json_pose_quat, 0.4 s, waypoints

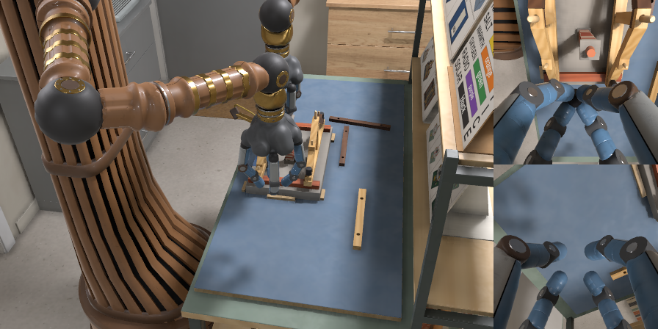R 546 -339 221, 0 0 -100, 96 27 0, 37, tips 0 -28 179, 28 0 179, 0 29 179, -29 0 179. L 516 -90 240, 0 1 -100, 70 71 1, 11, tips 0 15 179, 16 0 179, -1 -16 179, -15 0 179. Base. Camera 759 -1334 1052, -21 76 -61, 97 22 -5
{"right": {"position": [0.546, -0.339, 0.221], "rotation": [0.002, -0.606, -0.795, -0.001], "gripper": 0.037, "thumb": [0.000, -0.028, 0.179], "index": [0.028, 0.000, 0.179], "middle": [0.000, 0.029, 0.179], "ring": [-0.029, 0.000, 0.179]}, "left": {"position": [0.516, -0.090, 0.240], "rotation": [0.000, -0.379, -0.925, -0.003], "gripper": 0.011, "thumb": [0.000, 0.015, 0.179], "index": [0.016, 0.000, 0.179], "middle": [-0.001, -0.016, 0.179], "ring": [-0.015, 0.000, 0.179]}, "base": [0.000, 0.000, 0.000]}

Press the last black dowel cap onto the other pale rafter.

{"right": {"index": [0.028, 0.001, 0.179], "middle": [0.000, 0.028, 0.179]}, "left": {"position": [0.471, -0.134, 0.156], "rotation": [0.000, -0.380, -0.925, -0.001], "gripper": 0.000, "thumb": [0.000, 0.008, 0.176], "index": [0.004, 0.000, 0.173], "middle": [0.000, -0.006, 0.174], "ring": [-0.006, 0.000, 0.174]}}
